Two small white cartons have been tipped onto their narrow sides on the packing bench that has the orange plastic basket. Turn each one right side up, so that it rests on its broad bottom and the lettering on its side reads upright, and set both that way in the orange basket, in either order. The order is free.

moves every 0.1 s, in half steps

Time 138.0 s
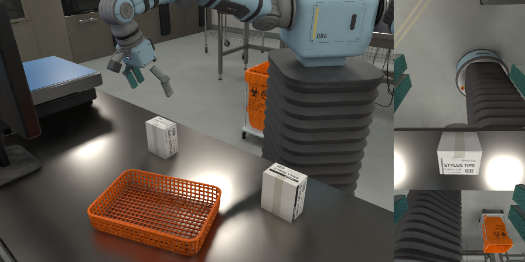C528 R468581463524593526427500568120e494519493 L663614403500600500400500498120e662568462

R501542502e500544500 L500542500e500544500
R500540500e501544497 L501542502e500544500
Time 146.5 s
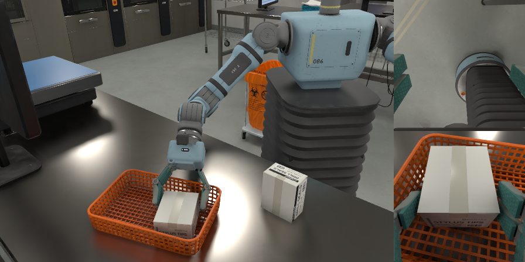C528 R487622395487555418401500516091e502607500 L663631403500600500400500498120e662587461

hold
hold
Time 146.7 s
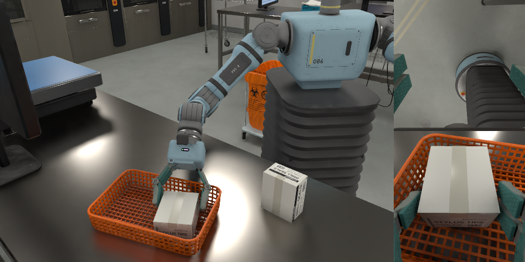C528 R487622395487555418401500516091e502606500 L663631403500600500400500498120e662587461

R500478500
R502456499501496502500
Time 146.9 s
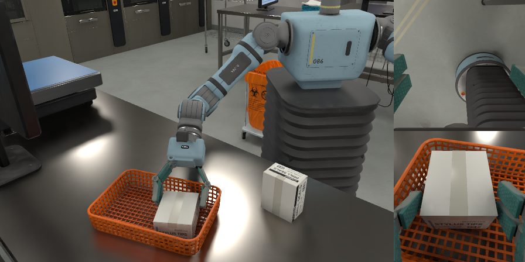C528 R487619395487555418401499515091e502606500 L663631403500600500400500498120e662587461

R511438502503488501500
R523432504503480501509
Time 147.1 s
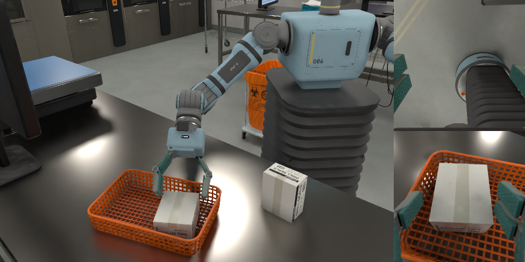C528 R488612396491556418401499510091e500603499 L663631403500600500400500498120e662587461

R536444504503472503500
R544462505505468502500
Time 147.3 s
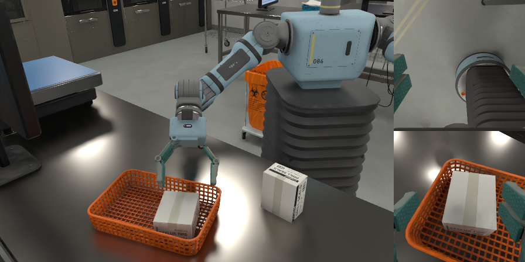C528 R492606396499557418400497499100e499600498 L663631403500600500400500498120e662587461

R555472505504464500500
R563478504504462499500
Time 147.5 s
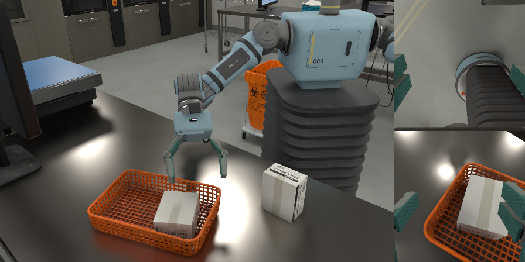C528 R499603397510558419401497486100e498598496 L663631403500600500400500498120e662587461

R568482505503464497500
R572484505503464497500
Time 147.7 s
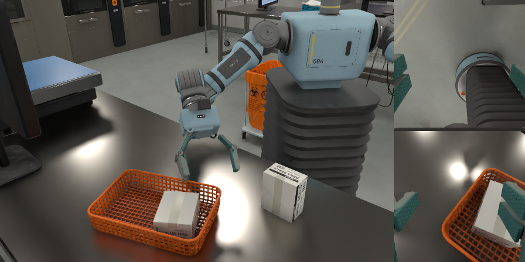C528 R504602397518559421403498476100e499598494 L663631403500600500400500498120e662587461

R576486508504464499500
R580486509504464499500
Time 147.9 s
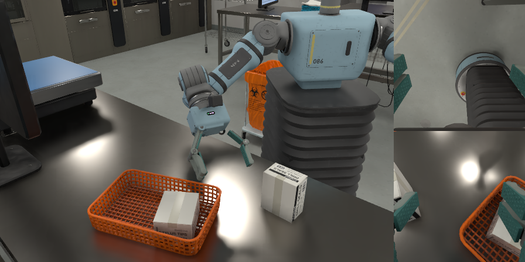C528 R512601398528560425407498464100e501598492 L663631403500600500400500498120e662587461

R582486508504462499500
R583488510504462499500
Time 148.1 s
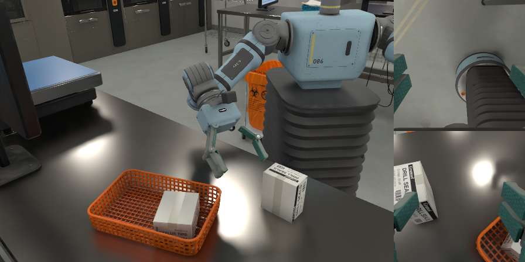C528 R523599399540561432414499448100e504598488 L663631403500600500400500498120e662587461

R584490509502464499500
R583490510499466498500
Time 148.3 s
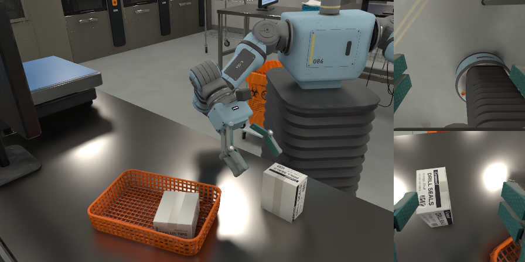C528 R530598400547561436420499440100e508599484 L663631403500600500400500498120e662587461

R568492511499470498500
R550494509499476498500
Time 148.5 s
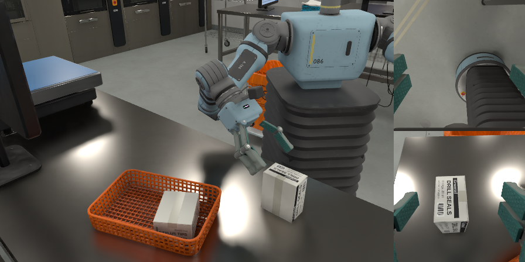C528 R538597401554561442427499432100e511599482 L663631403500600500400500498120e662587461

R527498505
R510500503502496499500
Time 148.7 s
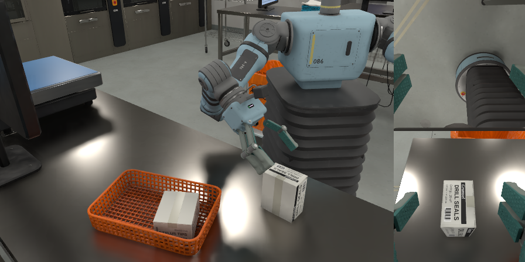C528 R541597402557561444430499428100e512600481 L663631403500600500400500498120e662587461

R501500502
hold
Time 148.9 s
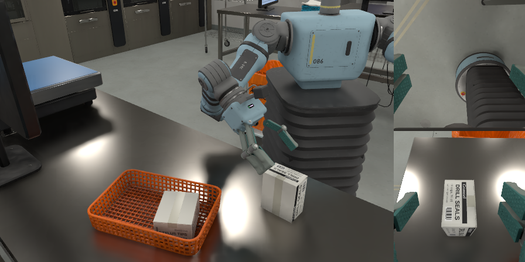C528 R541597402557561445431500428100e513599480 L663631403500600500400500498120e662587461

R500502500500500500480
R502522499
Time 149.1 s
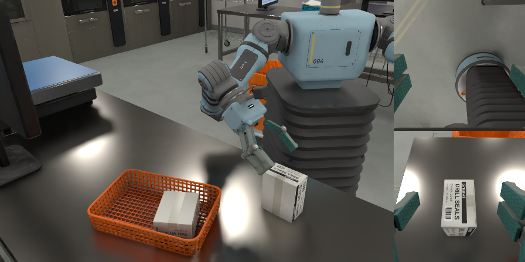C528 R541597402557561445431500428098e513599480 L663631403500600500400500498120e662587461

R503542501
R501554502
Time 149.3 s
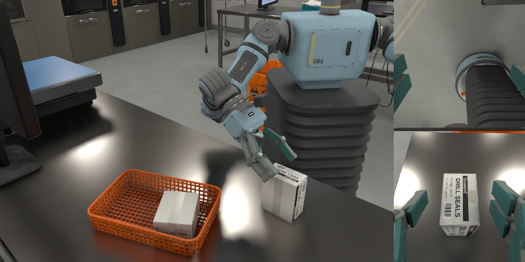C528 R542601402557561445431500428080e513602482 L663631403500600500400500498120e662587461

R499554503
R499542503
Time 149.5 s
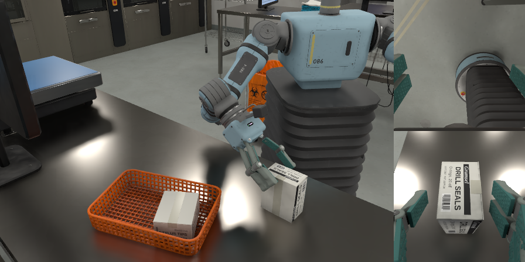C528 R541609402557561445431500428080e513605484 L663631403500600500400500498120e662587461

R501528502
R501514502
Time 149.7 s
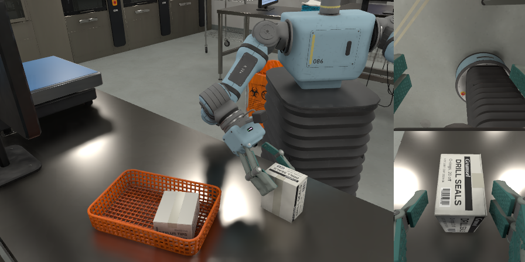C528 R542611402557561445431500428080e513606486 L663631403500600500400500498120e662587461

hold
hold
R500500500500500500460
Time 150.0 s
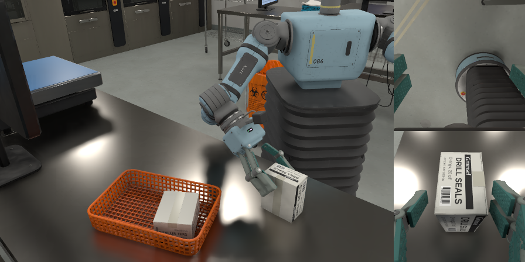C528 R542612402557561445431500428080e513606486 L663631403500600500400500498120e662587461

R500500500499500498460
R501498502500500500460
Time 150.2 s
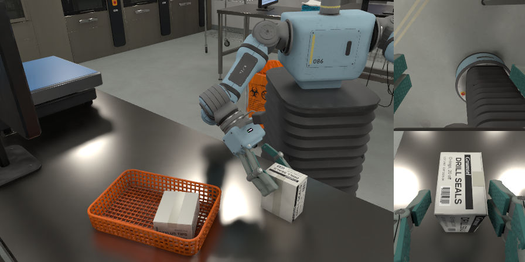C528 R542612402558561445431500428064e513606486 L663631403500600500400500498120e662587461

R501498502
hold
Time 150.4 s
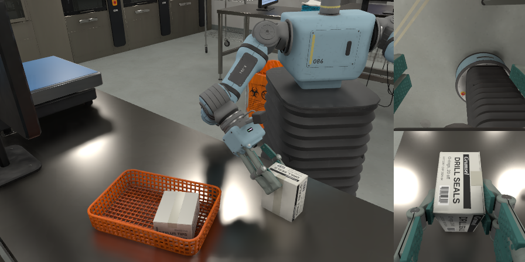C528 R541611402557561445431500428049e513606486 L663631403500600500400500498120e662587461

hold
R500500500
hold
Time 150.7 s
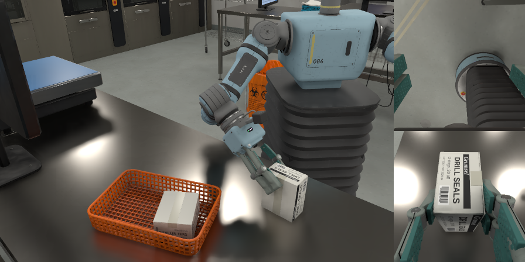C528 R542611402557561445431500428048e513606486 L663631403500600500400500498120e662587461

hold
R495480508500506500500
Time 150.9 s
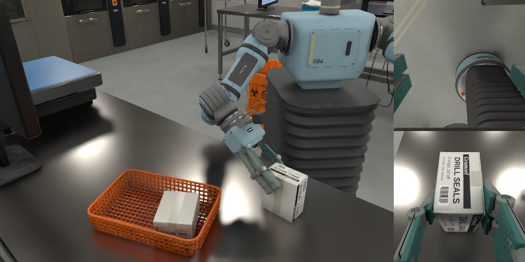C528 R541611402557561445430500428048e513606486 L663631403500600500400500498120e662587461

R485462516501516502500
R478462527503524501500
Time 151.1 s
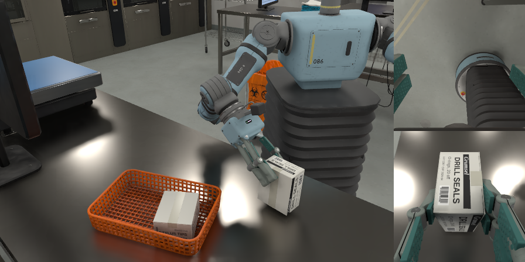C528 R539606405551562441425499434048e510605488 L663631403500600500400500498120e662587461

R475470537503532501500
R476482539503534501500
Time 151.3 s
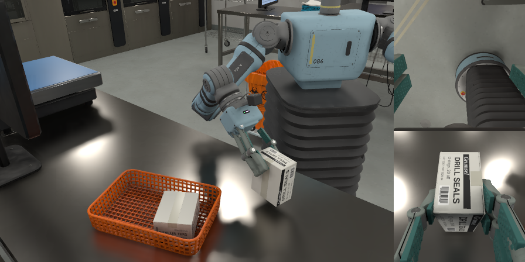C528 R536604409542563435417499445048e506605492 L663631403500600500400500498120e662587461

R479490536504534500500
R478496532504536500500
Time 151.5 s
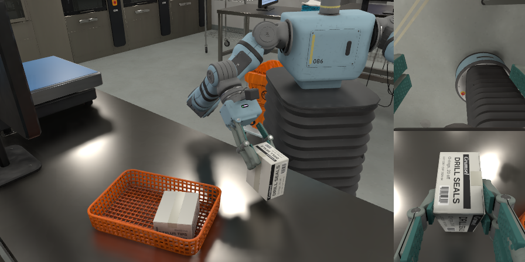C528 R534603412535564431411499454048e502604497 L663631403500600500400500498120e662587461

R477498530502536499500
R477498530502538499500
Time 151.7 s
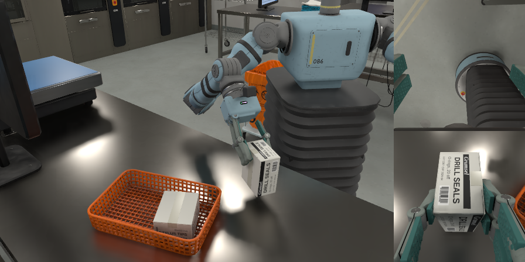C528 R531603416522564426404500471048e499603501 L663631403500600500400500498120e662587461

R478498532502538499500
R476498533502536499500
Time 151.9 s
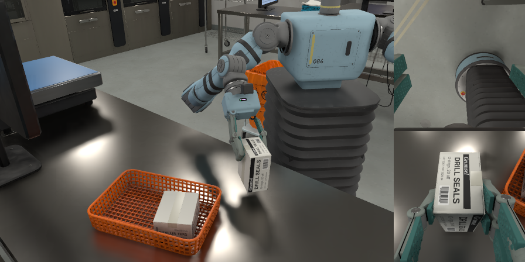C528 R529603419512564424401500485048e498603503 L663631403500600500400500498120e662587461

R473500531499536498500
R470502533499538498500
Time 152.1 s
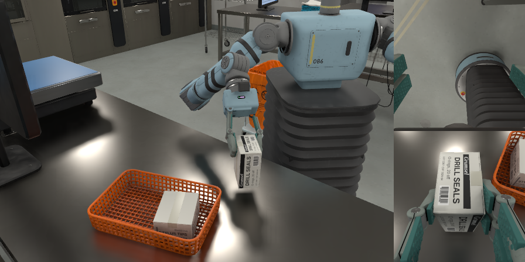C528 R525603423501563423400501499048e496602506 L663631403500600500400500498120e662587461

R468502533500538500500
R466504534498538501500
